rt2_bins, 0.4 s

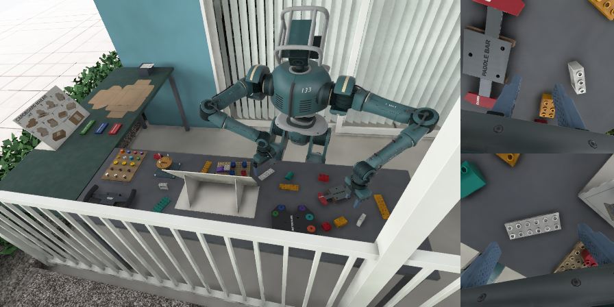R 321 -72 65, 0 -1 -100, 91 -42 0, 110. L 370 371 80, 0 -1 -100, 69 72 0, 46. Base. Camera 1156 314 1129, -57 -41 -71, -46 88 -13

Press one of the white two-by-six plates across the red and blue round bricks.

0 125 131 115 128 128 128 0 141 197 122 127 128 128 149 128 128 128
